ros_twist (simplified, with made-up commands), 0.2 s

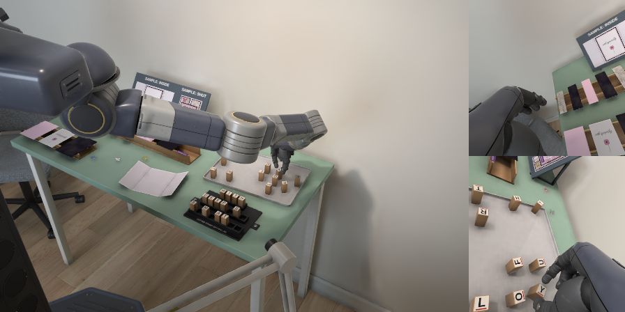R 512 -514 48, 0 0 -100, 74 68 0, 11, tips 15 28 124, 16 65 126, 6 43 74, -10 40 66, -21 39 59. L 455 329 322, 0 0 -100, -100 0 0, 96, tips 15 12 123, 21 -106 124, 4 -106 125, -13 -107 122, -28 -104 102. Base. Camera -504 -684 801, 78 25 -57, 30 -95 0

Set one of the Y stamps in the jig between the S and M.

right_twist: {linear: {x: 0.002, y: 0.003, z: -0.058}, angular: {x: 0.00, y: 0.00, z: 0.00}}
right_gripper: {position: 0.010}
right_thumb: {thumb_x: 0.000, thumb_y: 0.000, thumb_z: 0.000}
right_index: {index_x: 0.000, index_y: 0.000, index_z: 0.000}
right_middle: {middle_x: 0.000, middle_y: 0.000, middle_z: 0.000}
right_ring: {ring_x: 0.000, ring_y: 0.000, ring_z: 0.000}
right_little: {little_x: 0.000, little_y: 0.000, little_z: 0.000}
left_twist: {linear: {x: 0.000, y: 0.000, z: 0.000}, angular: {x: 0.00, y: 0.00, z: 0.00}}
left_gripper: {position: 0.096}
left_thumb: {thumb_x: 0.000, thumb_y: 0.000, thumb_z: 0.000}
left_index: {index_x: 0.000, index_y: 0.000, index_z: 0.000}
left_middle: {middle_x: 0.000, middle_y: 0.000, middle_z: 0.000}
left_ring: {ring_x: 0.000, ring_y: 0.000, ring_z: 0.000}
left_little: {little_x: 0.000, little_y: 0.000, little_z: 0.000}
cmd_vel: {linear: {x: 0.000, y: 0.000}, angular: {z: 0.00}}
